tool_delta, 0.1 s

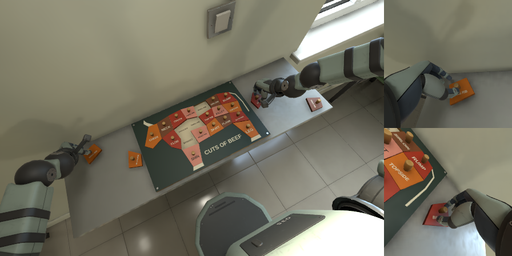R 239 627 424, 0 100 0, -37 0 93, 14, tips 12 21 105, 13 58 106, 6 37 62, -9 34 55. L -439 599 197, 12 96 25, 91 0 -41, 14, tips 12 -21 105, 13 -58 106, 5 -37 62, -8 -34 55. Base. Camera 649, -6 91 42, 100 6 0

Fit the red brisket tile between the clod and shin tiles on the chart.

R500500494500500500501t500500500i499500500m500500500r500500500 L500500500500500500501t500500500i499500500m500500500r500500500 B500500500
